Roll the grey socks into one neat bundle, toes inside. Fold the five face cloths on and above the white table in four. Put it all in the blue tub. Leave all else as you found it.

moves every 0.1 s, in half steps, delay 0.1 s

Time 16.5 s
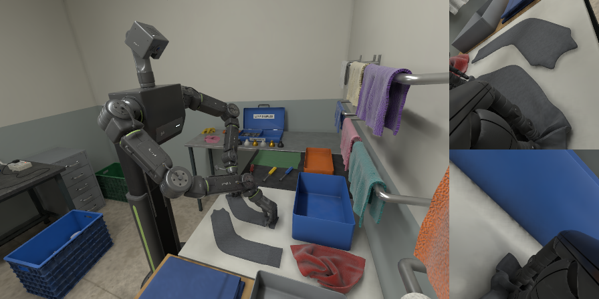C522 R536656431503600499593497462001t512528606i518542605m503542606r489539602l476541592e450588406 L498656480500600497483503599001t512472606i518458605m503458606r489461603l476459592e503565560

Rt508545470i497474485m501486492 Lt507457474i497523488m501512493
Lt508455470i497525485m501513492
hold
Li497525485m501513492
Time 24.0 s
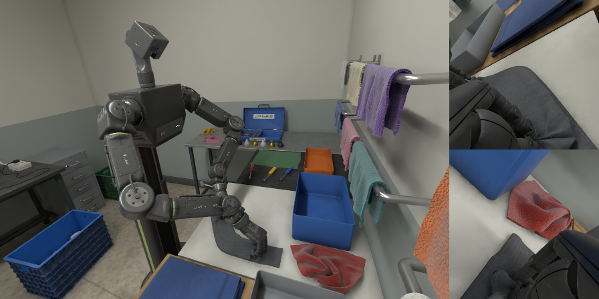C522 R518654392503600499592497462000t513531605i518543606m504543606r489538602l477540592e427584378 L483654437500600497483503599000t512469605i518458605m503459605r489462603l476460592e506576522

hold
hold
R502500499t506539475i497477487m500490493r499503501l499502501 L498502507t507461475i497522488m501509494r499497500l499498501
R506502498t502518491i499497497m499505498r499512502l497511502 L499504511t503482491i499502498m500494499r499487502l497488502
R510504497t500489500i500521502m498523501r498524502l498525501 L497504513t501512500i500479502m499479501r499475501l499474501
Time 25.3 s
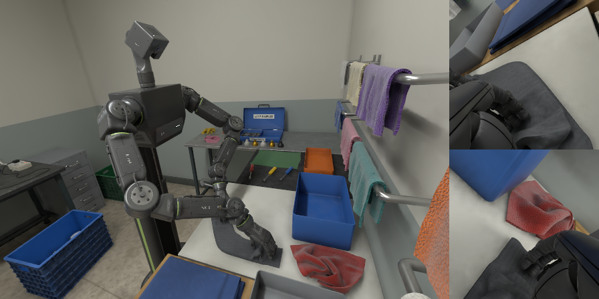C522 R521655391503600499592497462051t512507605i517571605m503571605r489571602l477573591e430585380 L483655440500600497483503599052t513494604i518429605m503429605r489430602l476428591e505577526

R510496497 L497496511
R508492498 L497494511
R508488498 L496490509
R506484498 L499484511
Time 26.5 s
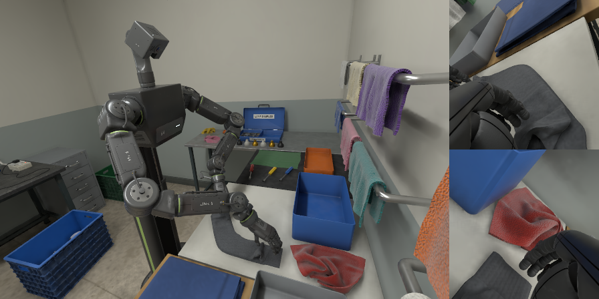C522 R525647388503600499592497462050t513508604i517570605m503571605r489571602l477573591e432581377 L482648447500600497483503599050t513492604i518429605m503429605r489429602l476427591e507573533

R492460479 L493468529e509480525
R492470486 L496476522
hold
R497492497 L497494505
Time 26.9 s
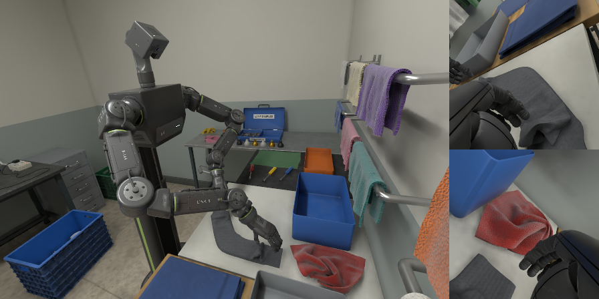C522 R524642384503600499592497462050t513508604i517570605m503571605r489571602l477573591e430578373 L481643450501600497483503599050t513492604i518429605m503429605r489429602l476427591e509570537

hold
hold
hold
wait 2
R494506510t500505500i501495500m500495500r500495500l500494500
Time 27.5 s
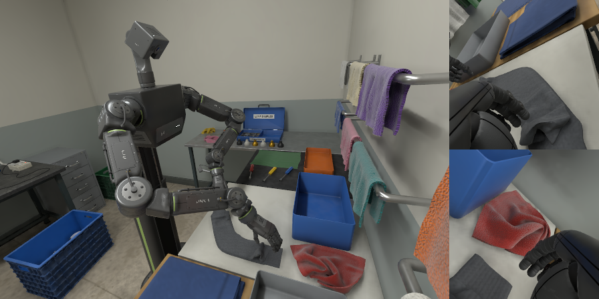C522 R524641384503600499592497462050t513508604i517570605m503571605r489571602l477573591e430577373 L481642451500600497483503599050t513492604i518429605m503429605r489429602l476427591e509569537

R492512517
R487522528t500505500i500495500m500495500r500495500l500494500
R484528533t500504500i500495500m500495500r500495500l500496500
R482532534t500504500m500496500
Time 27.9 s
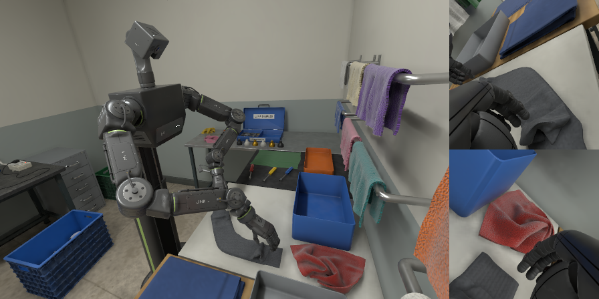C522 R522643386503600499592497462040t513513604i518565605m503566605r489566602l477566591e430579374 L481642451500600497483503599050t513492604i518429605m503429605r489429602l476427591e509569537

R485532529t500501500i500499500m500499500
R487532522t501512498i500494499m500497499
R490532515t500501500i500499500m500499500
R492530508t500508498i500495499m500496499
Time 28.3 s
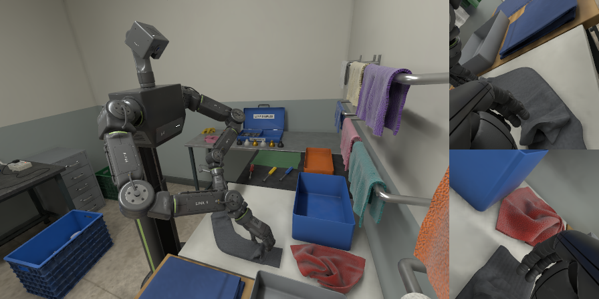C522 R520648391503600499592497462028t513520604i518560605m503562605r489563602l477564591e429582376 L481642451500600497483503599050t513492604i518429605m503429605r489429602l476427591e509569537

R493530506t499496501i500502501m500500501
R495528505m500501500
R495526505
R497520503i500501500
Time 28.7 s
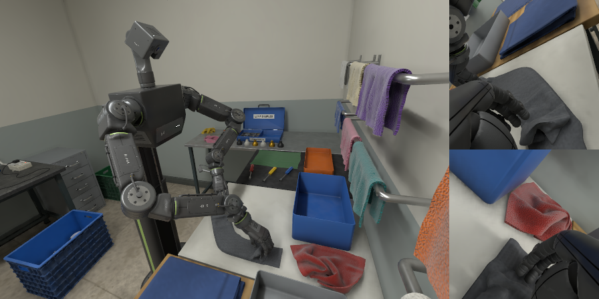C522 R520653392503600499592497462030t512518604i518561606m503561605r489563602l477564591e429584378 L481642451500600497483503599050t513492604i518429605m503429605r489429602l476427591e509569537

R497516503
hold
hold
R498500501
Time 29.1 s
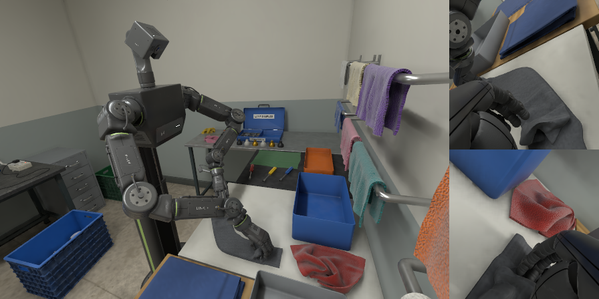C522 R519656392503600499592497462032t512517605i518562606m503562605r489563602l477564591e429585380 L481642451500600497483503599050t513492604i518429605m503429605r489429602l476427591e509569537

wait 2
Rt501494500i500506500m500505500r500505500l500505500
R500500500t501487499i500513499m500510500r500510500l500510500
R504500499t501479499i499520499m500515500r500515500l500513499
R506500498t500473497i500519499m500517500r500517500l500514497
R508498498t500477497i500511500
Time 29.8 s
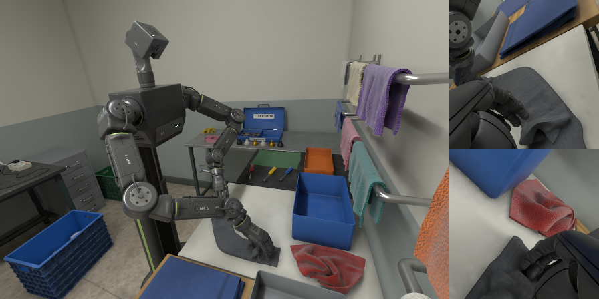C522 R520656392503600499592497462053t513507604i518574605m503571605r489572602l477574592e429585380 L481642451500600497483503599050t513492604i518429605m503429605r489429602l476427591e509569537

R509498495t500484496i500503500l500505498
R511498495
R511498495t500505502
R512498497t500510503
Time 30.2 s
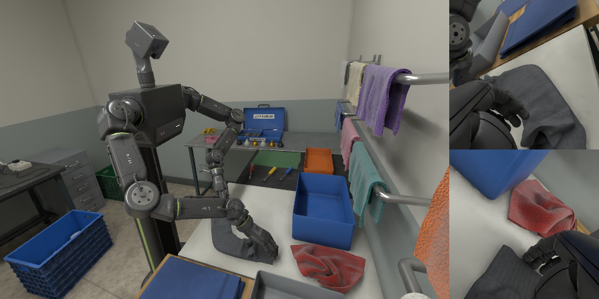C522 R521656391503600499592497462080t513484601i517584605m503583605r489584602l477583589e430585380 L481642451500600497483503599050t513492604i518429605m503429605r489429602l476427591e509569537

R512498497t500511503
R512498497t500507502
R509498495t500504501
R507498496t500503501
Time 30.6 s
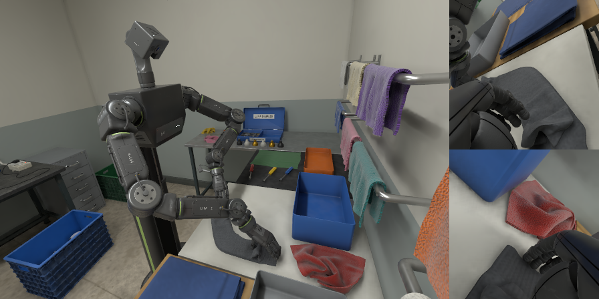C522 R523656390503600499592497462077t513493604i517584605m503583605r489584602l477583588e432585381 L481642451500600497483503599050t513492604i518429605m503429605r489429602l476427591e509569537

hold
R502500499
Rt499502500
hold
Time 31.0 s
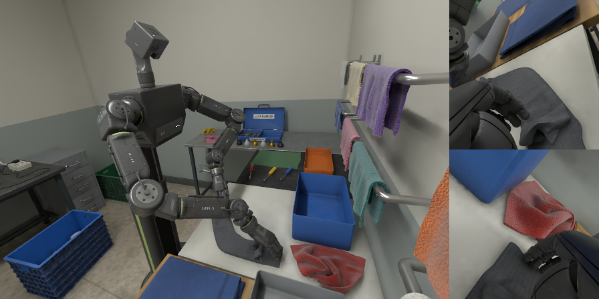C522 R524656390503600499592497462075t513495605i517584605m503583605r489584602l477583588e433584381 L481642451500600497483503599050t513492604i518429605m503429605r489429602l476427591e509569537

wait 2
R498482499t500504500i500496500m500497500r500498500l500498501e501490489
R495464497t500506500i500494500m500495500r500496500l500496502e496482478
R492440492i500494500m500495500r500496500
R484422488t500504500i500496500m500495500r500496500l500496502
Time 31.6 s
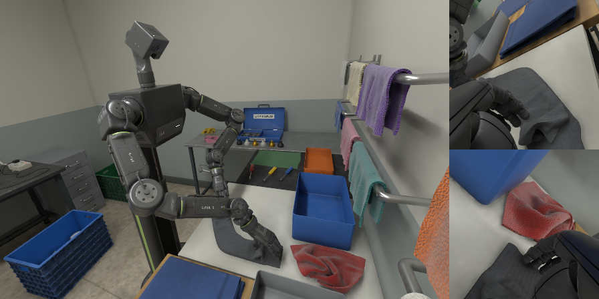C522 R524654389503600499592497462068t512499604i517580605m503581605r489582602l477582589e433583380 L481642451500600497483503599050t513492604i518429605m503429605r489429602l476427591e509569537

R476414482499498498500t501511500i500493500r500492500l500494502
R467412476499496496500t500501500i500498500r500499500l500498501
R454414467498492494500r500499500
R442420460498490494500
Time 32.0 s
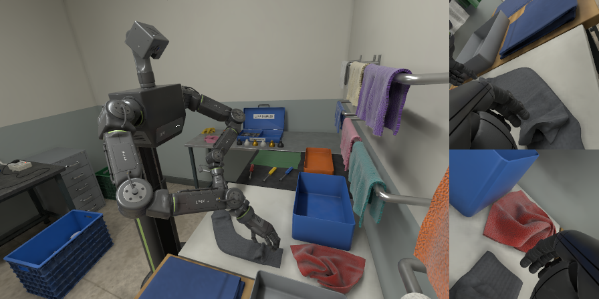C522 R521642387504600498593496463055t513507605i517573605m503576605r489575602l477576591e428578373 L481642451500600497483503599050t513492604i518429605m503429605r489429602l476427591e509569537

R427424453498490492500
R416428448498490492500i500501500
R404434445498488492500
R397436441498488492500e393414448
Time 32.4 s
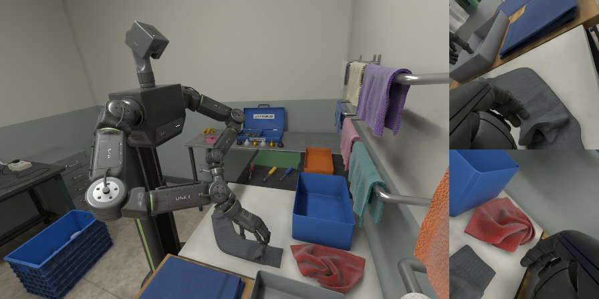C522 R511629379508600497594491468059t513503604i517575605m503576605r489577602l476577591e415571363 L481642451500600497483503599050t513492604i518429605m503429605r489429602l476427591e509569537

R393444440498488492500
R390448438498490492500
R391456440498490492500
R391462440498490492500
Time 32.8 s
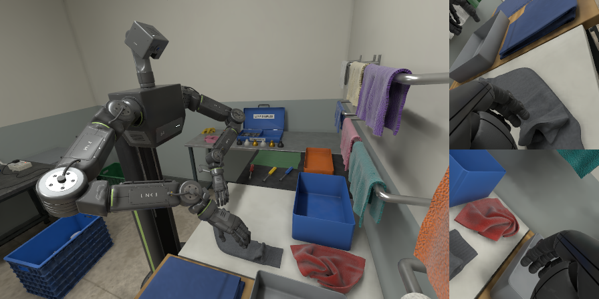C522 R495620369513599496596486474060t513503604i517576605m503576605r489577602l476577591e398557356 L481642451500600497483503599050t513492604i518429605m503429605r489429602l476427591e509569537

R393468442498490494500
R396472443498490494500
R397474447498492494500
R397476447498492492500
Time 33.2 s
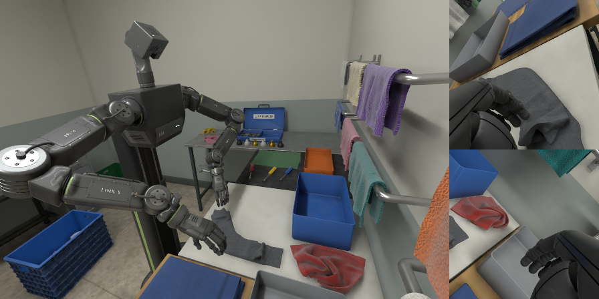C522 R478614359518598496596482479060t512503604i517576605m503576605r489577602l476577591e382540354 L481642451500600497483503599050t513492604i518429605m503429605r489429602l476427591e509569537

R393478448498492492500
R391482449498490494500
R392488452501492496500
R397494457501494498500
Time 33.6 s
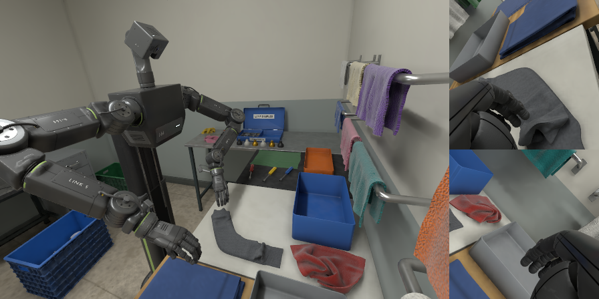C522 R462610350523597495596476484060t512503604i517576605m503576605r489577602l476577591e372526358 L481642451500600497483503599050t513492604i518429605m503429605r489429602l476427591e509569537

R415500467501496498500
R436502476501496498500
R461502486
hold
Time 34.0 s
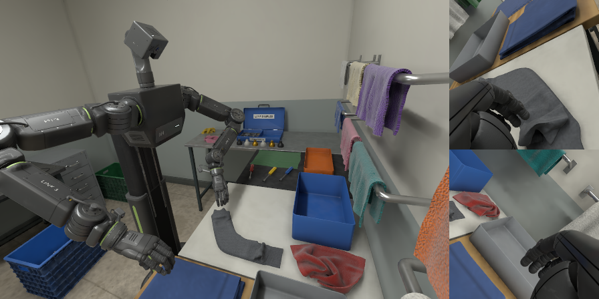C522 R448609344525597497596475487060t512503604i517576605m503576605r489577602l476577591e359527365 L481642451500600497483503599050t513492604i518429605m503429605r489429602l476427591e509569537

R492500500
hold
hold
hold
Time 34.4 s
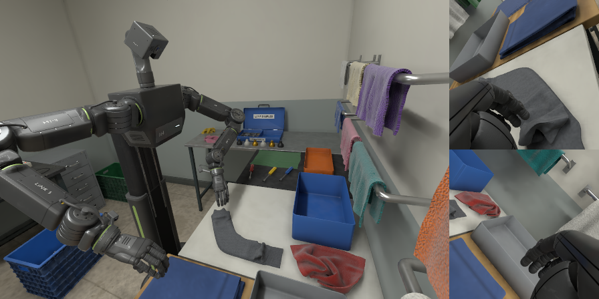C522 R446610343525597497596475488060t512503604i517576605m503576605r489577602l476577591e357528366 L481642451500600497483503599050t513492604i518429605m503429605r489429602l476427591e509569537

L495506505498500499500t500495500i500505500m500506500r500505500l500507500
L494516510496500499500m500510500
L491528513494500500500t500495500i500505500m500505500r500505500l500506500
L488536516491500498500t500496500i500505500m500505500r500505500l500504500
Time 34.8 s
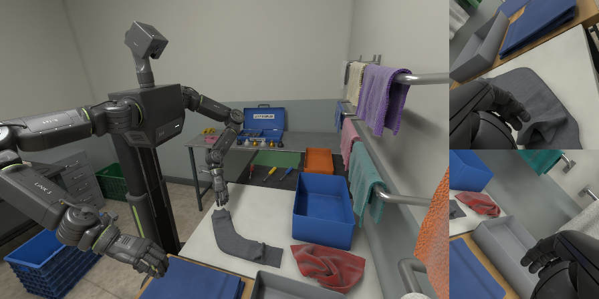C522 R446610343525597497596475488060t512503604i517576605m503576605r489577602l476577591e357528366 L480644451501600496483504598041t513488604i518434605m503436605r489433602l476434591e508570538

L488538516491500498500t500496500i500505500r500505500
L491538513491500498500t500496500
L494534510t500499500i500501500
L495532505496500499500t501489498i500506499m500504499
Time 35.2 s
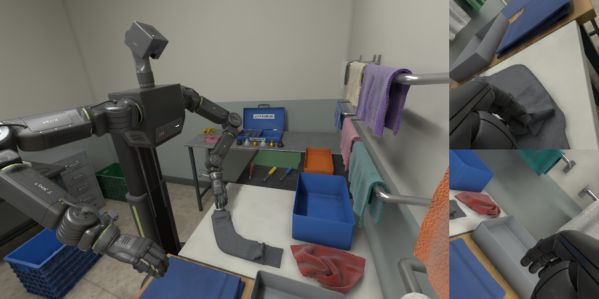C522 R446610343525597497596475488060t512503604i517576605m503576605r489577602l476577591e357528366 L479650453501600491483509598032t513484604i518439605m503439605r489438602l476437591e504575541

L497528505t500499500i500501500m500501500
L499526502t500492499i500504500m500502500
L499522502t499503501i500498501m500498501
L500520500i500498500
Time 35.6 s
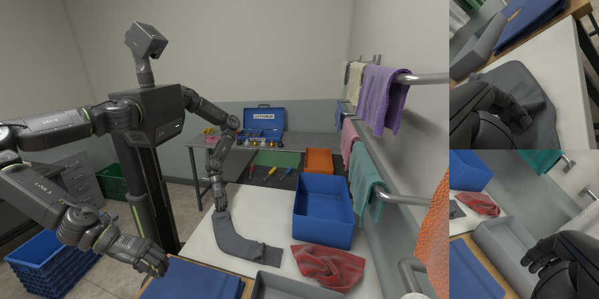C522 R446610343525597497596475488060t512503604i517576605m503576605r489577602l476577591e357528366 L479654453502599490483510598024t513478604i518442605m503441605r489439602l476437591e502578542

L498516501e498506492
L500512500
hold
Lm500500499
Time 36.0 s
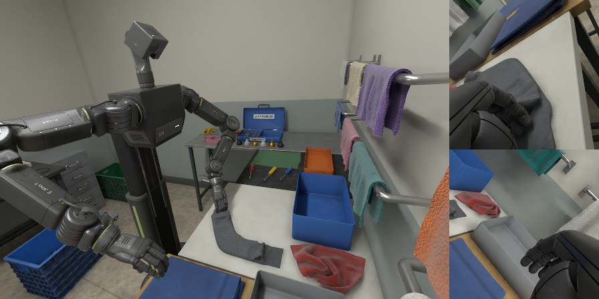C522 R446610343525597497596474488060t512503604i517576605m503576605r489577602l476577591e357528366 L479657453502599490483510598029t512482604i518439605m503439606r489439602l476437591e501579541

hold
R501498502
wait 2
L499504498506500500500t500496500i500504500m500504500r500505500l501506500
L500504494513500503500
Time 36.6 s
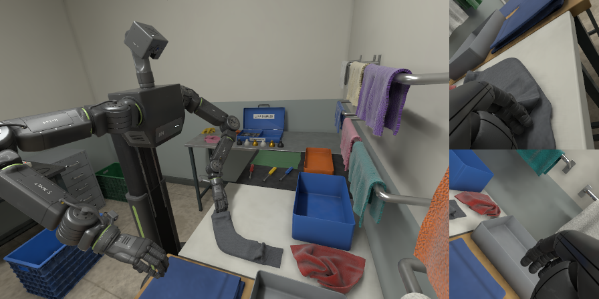C522 R446610343525597497596474488060t512503604i517576605m503576605r489577602l476577591e357528366 L479657453502600491483510598029t513482604i518439605m503440605r489439602l476437591e501579541

L503502489i500504500m500504500r500505500l500505500
L505502486t500495500i500504500m500504500r500505500l500505500
L502500485t500495500i500504500m500504500r500505500l500505500
L501500487t500495500i500504500m500504500r500505500l500505500
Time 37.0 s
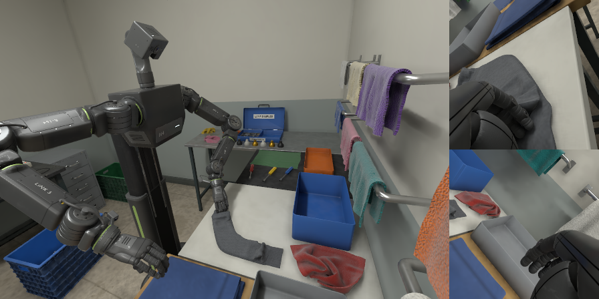C522 R446610342525597497596475488060t512503604i517576605m503576605r489577602l476577591e357528366 L479657451500600496483504599020t512478605i518445605m503445605r489446602l477444591e503578536

L501500489t500495500i500504500m500504500r500505500l500504500
Lt500495500i500504501m500504501r500505500l500504500
L501500496t500495500i500504501m500504501r500505500l500504500
L499500498t500495500i500505500m500504500r500506500l500504500
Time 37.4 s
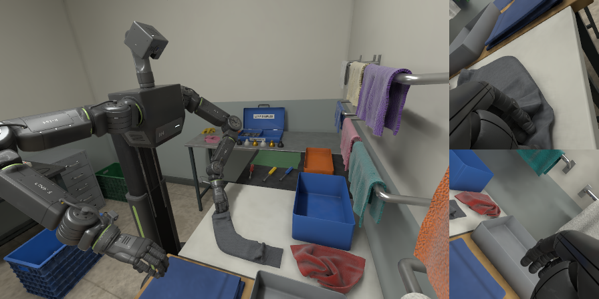C522 R446610343525597497596474488060t512503604i517576605m503576605r489577602l476577591e357528366 L479657449500600496483504598009t513473605i518451605m504451605r489452602l477450591e504578534

Lt500495500i500506500m500505500r500506500l500505500
Lt500495500i500506499m500505500r500506500l500505500
Lt500494500i500507499m500505500r500506500l500505500
Lt500494500i500506498m500505500l500505500
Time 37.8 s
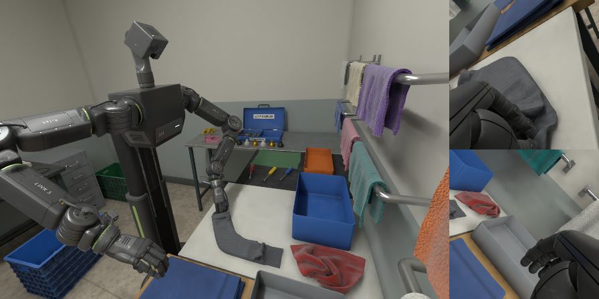C522 R446610342525597497596474488060t512503604i517576605m503576605r489577602l476577591e357528366 L479657449500600496483504598000t512469605i518456606m504456605r489459603l476455592e504578534

Lt500492499m500505500
Lt501487496i499506498m500503499
Lt504470486i498515494m501507496l501501500
Lt507457473i496523488m501511493
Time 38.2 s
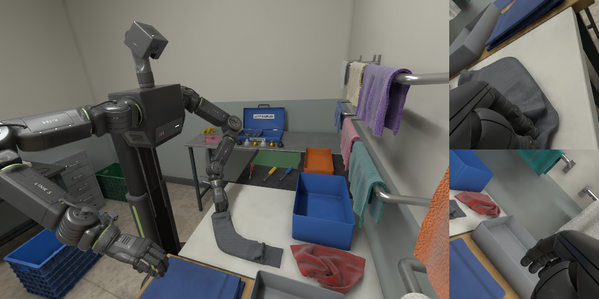C522 R446610343525597497596474488060t512503604i517576605m503576605r489577602l476577591e357528366 L479657449500600496483504598000t512467606i518457606m503458606r489462603l476460592e504578534

Lt508454468i497526485m501513492
hold
Lt508455469
Lt508465474
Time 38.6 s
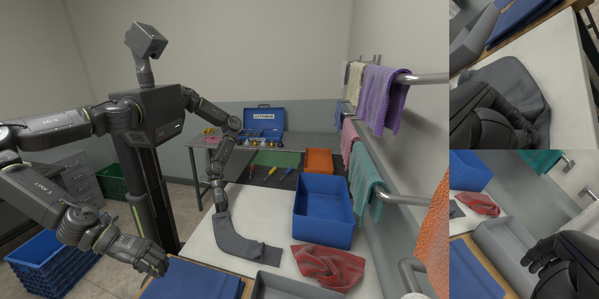C522 R446610343525597497596475488060t512503604i517576605m503576605r489577602l476577591e357528366 L479657449500600496483504598000t511456602i518461604m503460604r489462602l477460592e504578534

Lt508465474
L499496502502500499500
L500490500506500500500
L499482498511500501500
L501476496513500503500t508468475
L500472494518500504500
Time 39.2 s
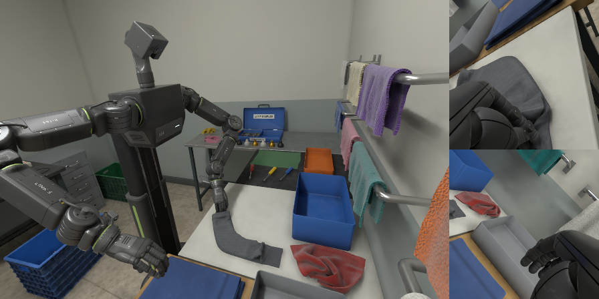C522 R446610343525597497596475488060t512503604i517576605m503576605r489577602l476577591e357528366 L479656449500600499483501599000t511453601i518461604m503460605r489462602l477460592e505577532

L502472491521500503500t508469476
L501474489526500503500e527456439
L502476485526500505500i497521487
L504478482528500505500t502504501i499500500m501500500r500496500l500497500
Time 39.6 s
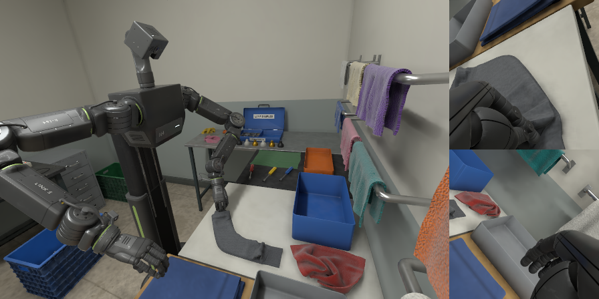C522 R446610343525597497596475488060t512503604i517576605m503576605r489577602l476577591e357528366 L480652448498600510483490598000t511453601i518462604m503460605r489462602l477460592e509572526

L503480481528500505500t502503501i500501499l500496500
L503484481526500503500t502499500i500503497m500501499
L504488482519500503500t501495498i500505497m500503498
L503492489513500503500t500498499i500503499m500502499
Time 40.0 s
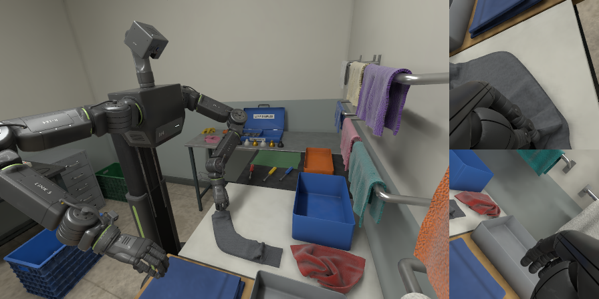C522 R446610342525597497596475488060t512503604i517576605m503576605r489577602l476577591e357528366 L480649445496597525483475595000t512455602i519460604m503459605r489458602l477457592e511565515

Lt499503500i500501500m500501499
L499498498t499507502i500499501m500500501
Lm499500500
Lt498505502m500501500
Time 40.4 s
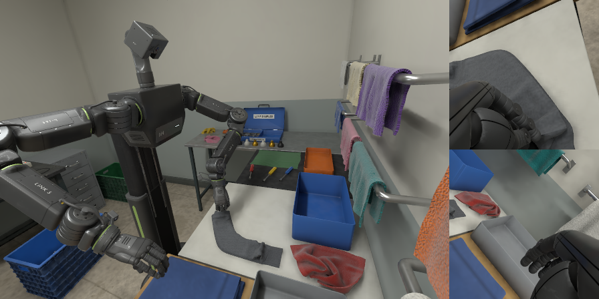C522 R446610343525597497596474488060t512503604i517576605m503576605r489577602l476577591e357528366 L481648443494595530484469594000t512455601i520460604m503459605r489458602l477456592e511563511

Lt498505502m500499500
Lt498505501i501499500
Li501499501
hold
Lt498504501m501500500
Lt497506501i501497501m499497500r500497500l499498501
